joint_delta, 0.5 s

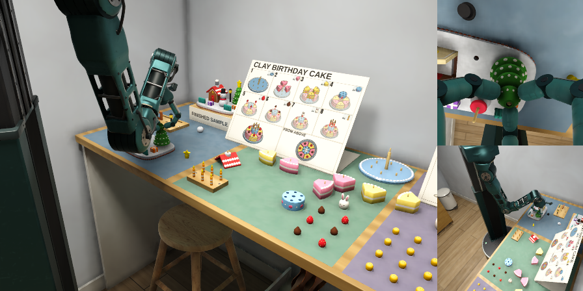R joints -58 10 119 27 -98 144, 240 338 74, 3 0 -100, 25 -97 1, 23, tips 0 -21 136, 16 9 136, -17 10 136. Torso joints 644. Base. Camera 100 -760 498, 27 87 -41, 96 -29 0

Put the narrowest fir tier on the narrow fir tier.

R500493491499515492498t500501499i499500499m501499499 B500500500
